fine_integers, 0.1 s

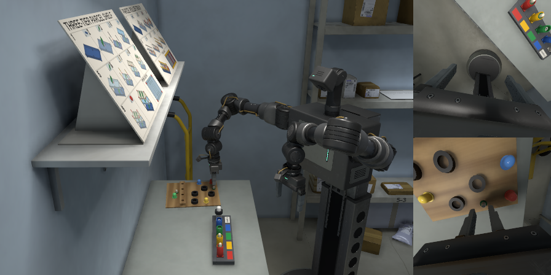R 323 -528 58, 0 1 -100, -45 -89 -1, 28. L 368 117 286, 0 0 -100, 0 -100 0, 110. Base. Camera 1267 1041 1060, -46 -80 -37, -87 50 -1
32322,-52773,5759,-30505,7242,34,2816,36788,11666,28629,-31416,-20,-9,11000,0,0,0

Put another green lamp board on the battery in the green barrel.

32282,-52988,5542,-30530,7255,6,2816,36857,11728,28594,-31418,-20,-3,11000,-1,0,-4
